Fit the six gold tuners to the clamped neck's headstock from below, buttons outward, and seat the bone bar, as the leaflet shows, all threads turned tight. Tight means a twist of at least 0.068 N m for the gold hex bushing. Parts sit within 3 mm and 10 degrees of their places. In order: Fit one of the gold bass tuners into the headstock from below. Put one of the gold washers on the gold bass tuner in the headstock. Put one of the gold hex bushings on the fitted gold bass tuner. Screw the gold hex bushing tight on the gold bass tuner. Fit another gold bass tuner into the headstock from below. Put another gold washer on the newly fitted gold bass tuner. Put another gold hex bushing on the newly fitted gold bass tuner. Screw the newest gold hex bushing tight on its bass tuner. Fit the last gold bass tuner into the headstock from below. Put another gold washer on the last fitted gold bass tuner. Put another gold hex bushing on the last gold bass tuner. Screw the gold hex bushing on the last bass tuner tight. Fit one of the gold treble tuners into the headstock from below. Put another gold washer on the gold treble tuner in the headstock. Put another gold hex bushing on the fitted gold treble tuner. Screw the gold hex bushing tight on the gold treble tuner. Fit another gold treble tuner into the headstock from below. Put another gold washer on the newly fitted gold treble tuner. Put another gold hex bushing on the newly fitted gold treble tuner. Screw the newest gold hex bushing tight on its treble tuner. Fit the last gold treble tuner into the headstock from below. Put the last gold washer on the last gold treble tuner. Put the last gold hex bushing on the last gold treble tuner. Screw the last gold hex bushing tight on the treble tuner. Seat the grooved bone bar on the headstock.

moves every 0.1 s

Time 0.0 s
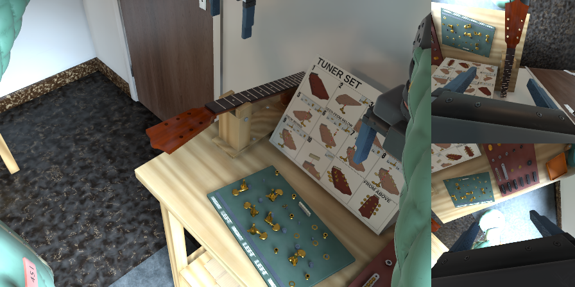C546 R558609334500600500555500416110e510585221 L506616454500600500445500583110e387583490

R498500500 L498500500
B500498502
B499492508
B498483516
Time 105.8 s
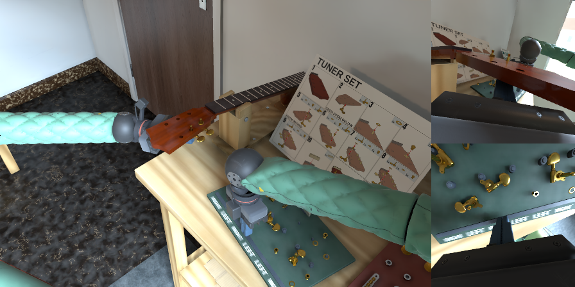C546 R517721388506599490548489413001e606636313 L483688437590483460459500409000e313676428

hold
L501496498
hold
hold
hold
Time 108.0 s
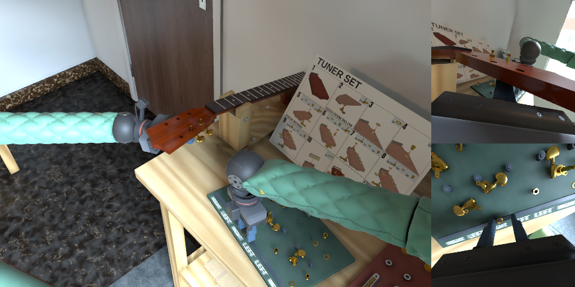C546 R517722388505600491537490408034e607637312 L483688437590483460459500409000e313676428

R499500501504542499500
R499500500505546498500
R499501500504547499500e500498499
R499500500504547499500
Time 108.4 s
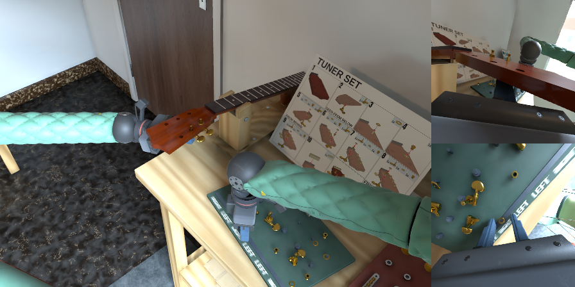C546 R516722388503600495475496403034e607635311 L483688437590483460459500409000e313676428

R499500501504548500500
R499500500504546500500e500498498
R500500501503541501500
R500500500502530501500
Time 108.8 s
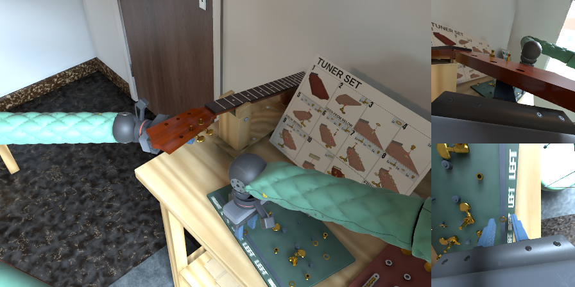C546 R516721389500600499421500438034e607634309 L483688437590483460459500409000e313677428

R500501499501518500500 L500496499
hold
hold
R500500499
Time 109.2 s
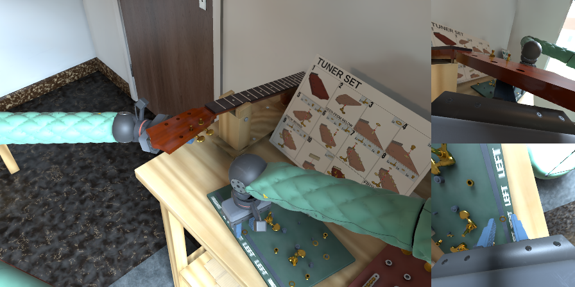C546 R516721389500600500413500452034e607634309 L483688437590483460459500409000e313676428

hold
L501497498
hold
R500502498500500500489
R501503498
R501505498
R501505498
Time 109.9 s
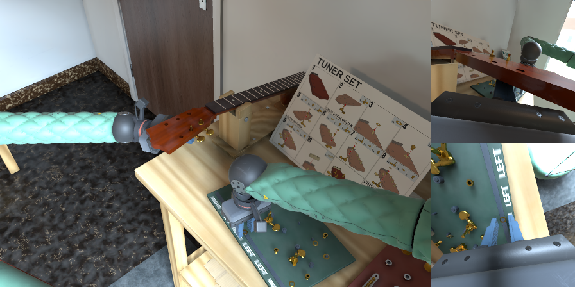C546 R516722389500600500413500451023e607634309 L483688437590483460459500409000e313676428

R500504498
R500502499
hold
hold
hold
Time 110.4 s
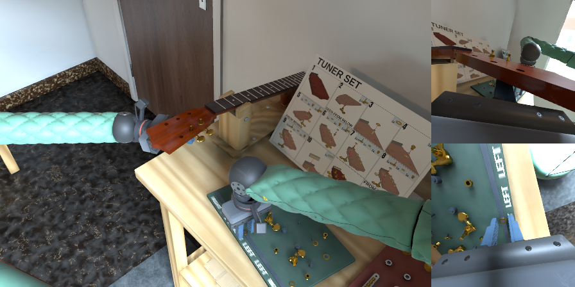C546 R516723389500600500413500451023e607635310 L483688437590483460459500409000e313677428

R500500499501500501489
hold
R501501498500500500500
hold
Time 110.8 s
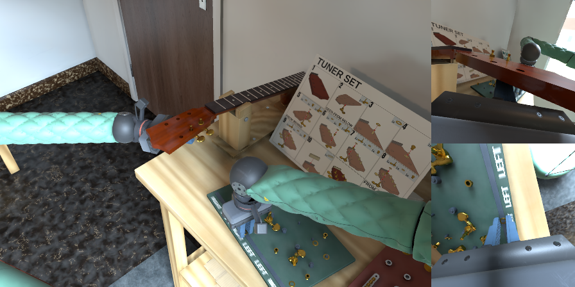C546 R516723389500600500413500451014e608635309 L483688437590483460459500409000e313677428

R500500499
hold
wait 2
R500497498
R499491500e498494502 L500496498
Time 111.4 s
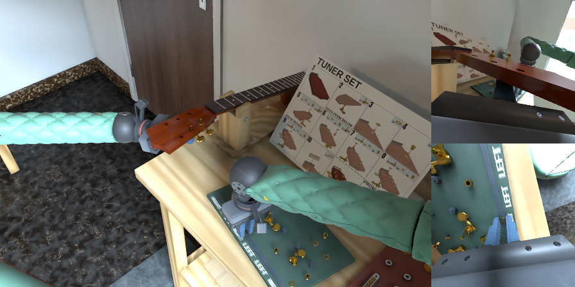C546 R516723389500600500413500451014e607635309 L483688437590483460459500409000e313677428

R494476508e494487507
R487462518e488480515
R481453528e481476524
R476450535e475475531 L501497498
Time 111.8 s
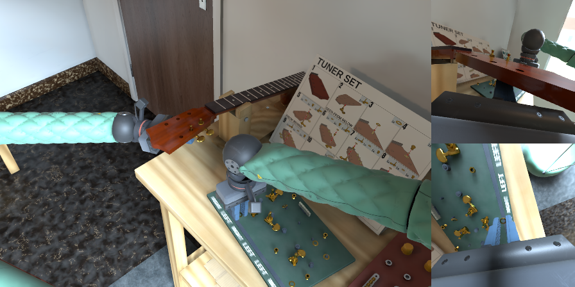C546 R511709396500600500413500451014e603627314 L483688437590483460459500409000e313676428

R473450539e472477534
R472451539e470479535
R471453541e468480536
R470455542e465481537
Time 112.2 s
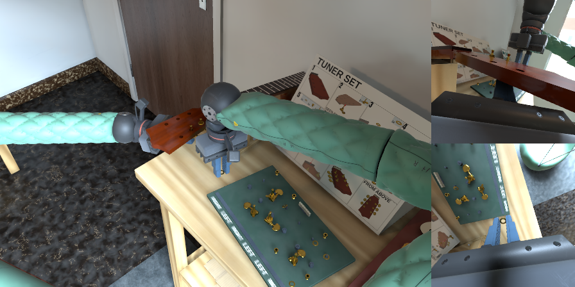C546 R501691411500600500413500451014e591616328 L483688437590483460459500409000e313676428

R469459543e463484537
R468463543e461487537
R469476541e462494537
R473491534
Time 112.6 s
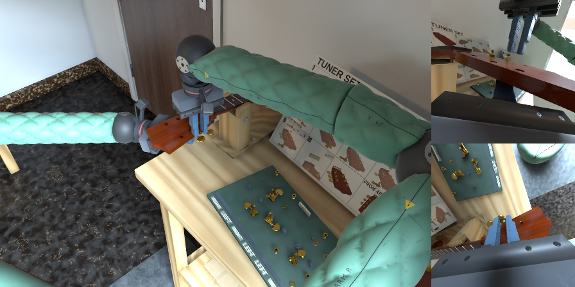C546 R488674430500600499413500451014e575610342 L483688437590483460459500409000e313676428

R484502519
R495505505
R501504498 L501497498
hold
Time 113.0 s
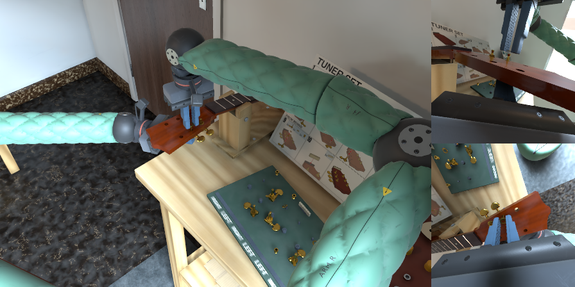C546 R483675437500600500413500451014e571611347 L483688437590483460459500409000e313676428

L500496499
hold
hold
R501502498
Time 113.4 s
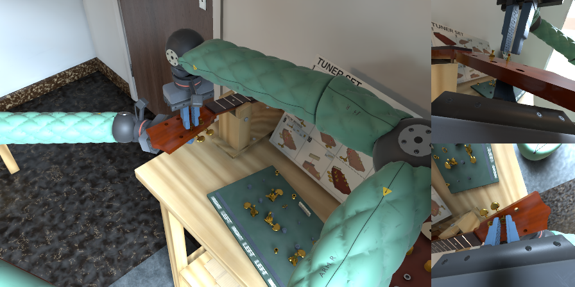C546 R482675437500600500413500451014e571611347 L483688437590483460459500409000e313676428

R500503499
R500505499 L501497498
R500505499
R501506498
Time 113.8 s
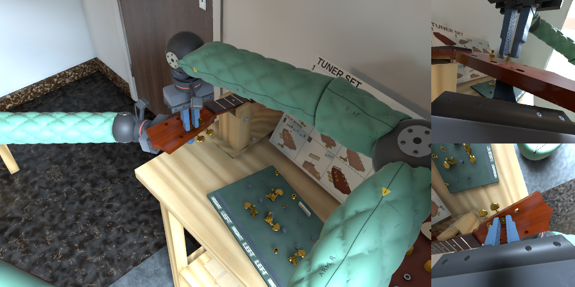C546 R482677437500600500413500451014e571612347 L483688437590483460459500409000e313676428

R501505498
R500505498
R500504498
hold
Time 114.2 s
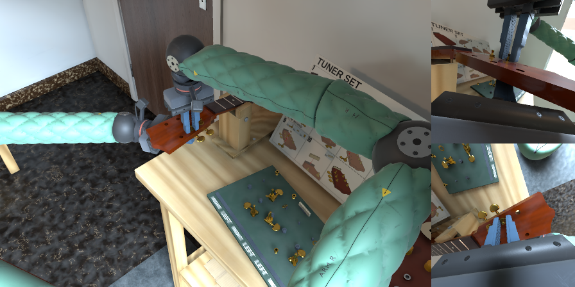C546 R483679437500600500413500451014e571613347 L483688437590483460459500409000e313676428

hold
hold
R500500499500500500506
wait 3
R501499498
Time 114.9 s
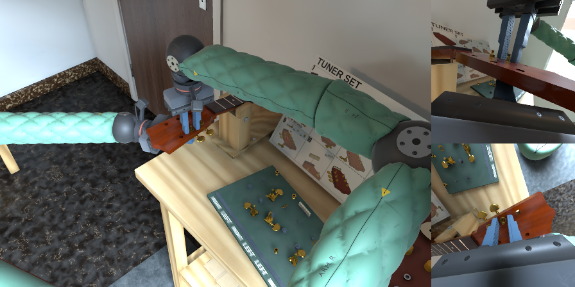C546 R482679437500600500413500451020e571613348 L483688437590483460459500409000e313676428

R501496498
R504490497501499500500
R510483495501497500500 L500496498
R525488491500493500500
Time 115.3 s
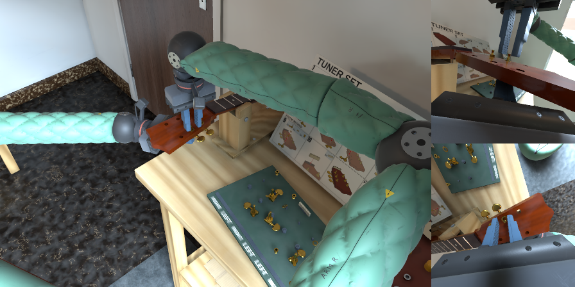C546 R484675437500600500414500450020e572611346 L483688437590483460459500409000e313676428

R543502486500488500500e527511479
R555518483500484500500e535518473
R557525481500483500500
R554529482500484500500 L501497499
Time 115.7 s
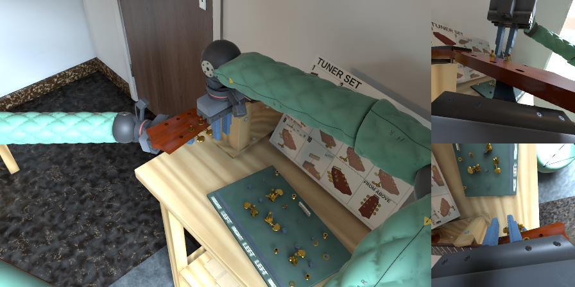C546 R504679431500600500426500433020e586617334 L483688437590483460459500409000e313676428

R553532482500484500500 L500497499
R553533483500483500500
R552535483500483500500e527526472
R549536484500484500500
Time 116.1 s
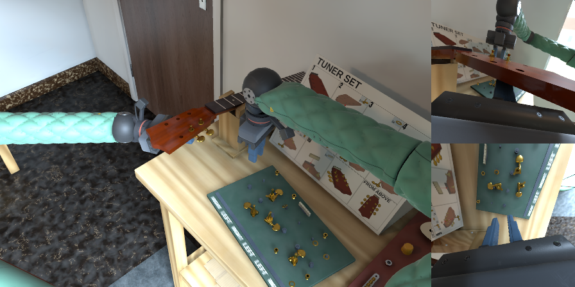C546 R523691425500600500441500419020e599628321 L483688437590483460459500409000e313676428

R549537484500484500500
R547539485500484500500
R542540486500485500500e515525481
R532537488500487499500e511521486
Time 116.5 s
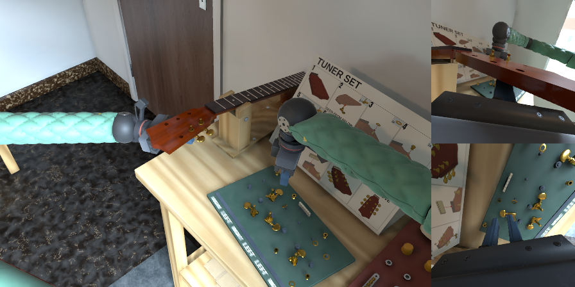C546 R545709418499600500464500407020e608639309 L483688437590483460459500409000e313677428

R519528493500491499500e506516494
R509517496500495500500e502511500
R503507498e499505504
Re498502505
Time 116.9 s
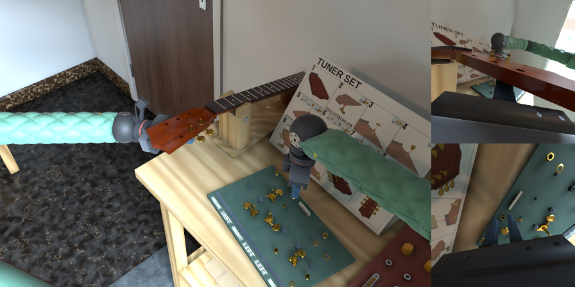C546 R551718416500600500473500404020e610643306 L483688437590483460459500409000e313676428

hold
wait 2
R500500499
R499500499
hold
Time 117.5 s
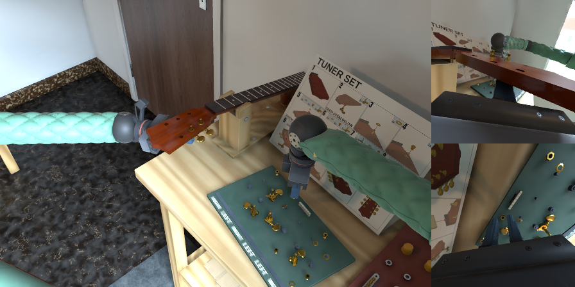C546 R551718416500600500473500404020e610643306 L483688437590483460459500409000e313677428

hold
R500500499
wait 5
R500505499500497500500
R500510499500494500500
R500511499500494500500
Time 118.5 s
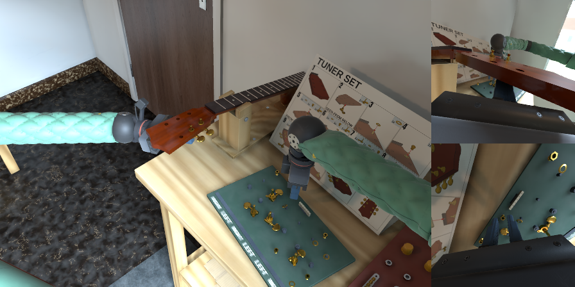C546 R551719417500600500477500403020e610644307 L483688437590483460459500409000e313677428

R500508499
R500504499501499500500
L500496498
hold
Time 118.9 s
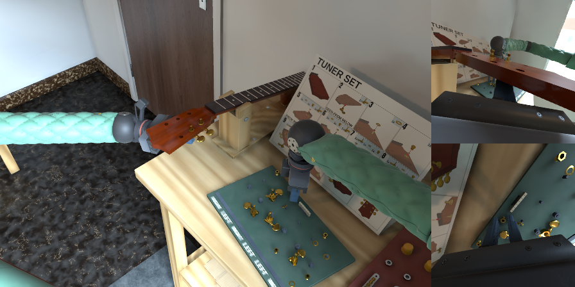C546 R551722417500600500479500402020e610645307 L483688437590483460459500409000e313676428

hold
R500500498500500500480
L501497498
hold
hold
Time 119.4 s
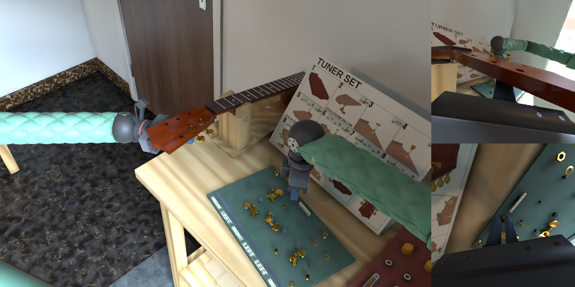C546 R551721416500600500479500402009e610645307 L483688437590483460459500409000e313676428

hold
hold
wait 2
R500497499
R499492500
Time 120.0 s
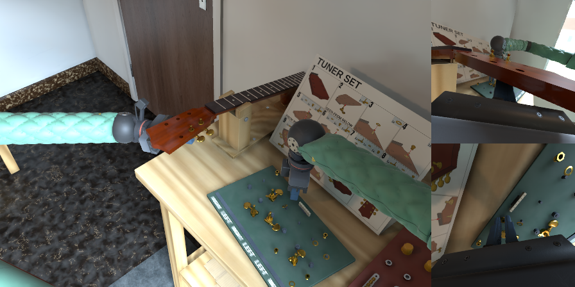C546 R551721417500600500479500402009e610645307 L483688437590483460459500409000e313677428

R491481502500499500500
R480471505
R466463509500498500500e485481524 L500497499
R455460512500498500500e480477531
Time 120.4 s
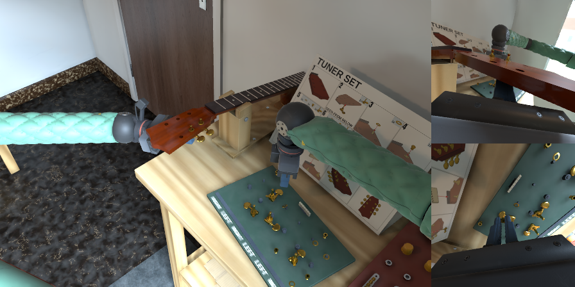C546 R540708420500600500482500402009e608640311 L483688437590483460459500409000e313677428

R448459514500497500500e476477536
R448461514e474480537
R447461514500498500500e472481537
R447462514500498500500e470480536
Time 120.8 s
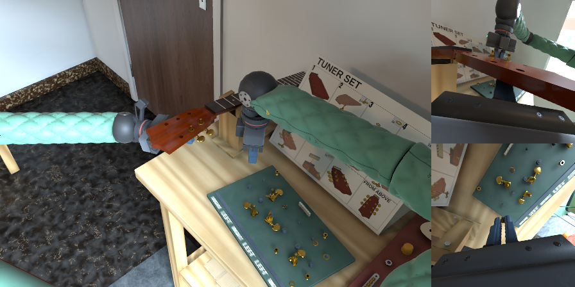C546 R522694425500600500484500401009e598630325 L483688437590483460459500409000e313677428

R445461515500497500500e467480537
R447464515500497500500e466481535 L500496498
R445463515e463481535
R446467515501498501500e462483534
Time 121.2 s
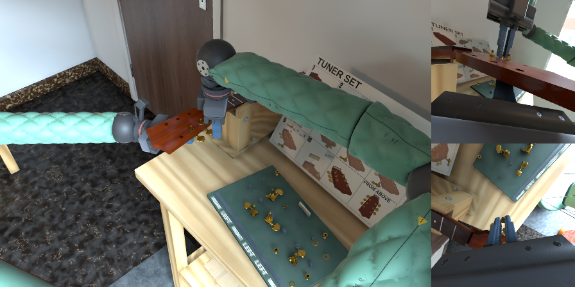C546 R496677433500600499488499401009e584620339 L483688437590483460459500409000e313676428

R451475513501498501500
R461487509500498500500
R478498505 L502497498
R492505501
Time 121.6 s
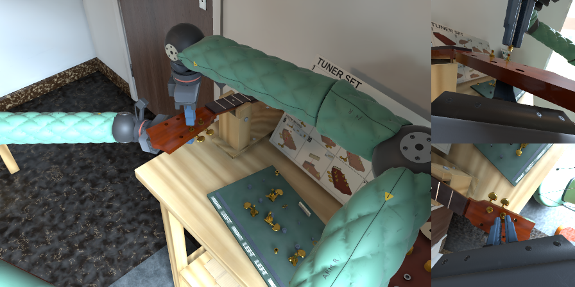C546 R483672437500600499490499401009e572616348 L483688437590483460459500409000e313676428

R501506499
R501504498
hold
hold
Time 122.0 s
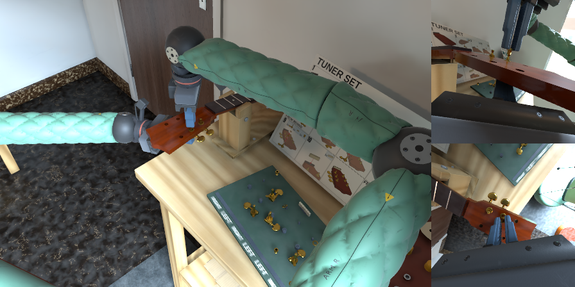C546 R483673437500600500490500400009e572617348 L483688437590483460459500409000e313676428

L500497499
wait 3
R501500498
hold
hold
R501501498501496500500
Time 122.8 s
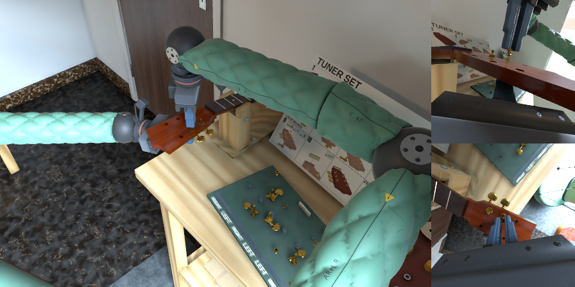C546 R483673437500600500490500400009e573617348 L483688437590483460459500409000e313676428

R501503498501479500500
R501505498500460500500e502517506
R501506498500450500500e502520507
R501506498500447500500e502520507 L501496498
